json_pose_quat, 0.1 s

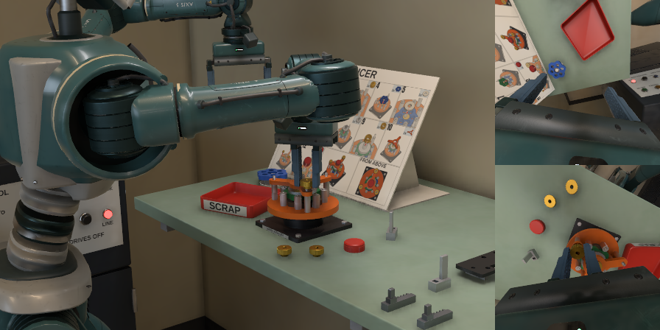R 446 -10 114, 0 0 -100, -74 67 0, 24. L 439 319 223, 0 0 -100, -97 26 0, 110. Base. Camera -191 -1375 554, 34 90 -26, 93 -36 -4
{"right": {"position": [0.446, -0.010, 0.114], "rotation": [0.002, -0.406, 0.914, 0.001], "gripper": 0.024}, "left": {"position": [0.439, 0.319, 0.223], "rotation": [0.001, -0.609, 0.793, -0.001], "gripper": 0.110}, "base": [0.000, 0.000, 0.000]}

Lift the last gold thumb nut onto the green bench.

{"right": {"position": [0.446, -0.010, 0.116], "rotation": [0.002, -0.411, 0.912, 0.002], "gripper": 0.017}}
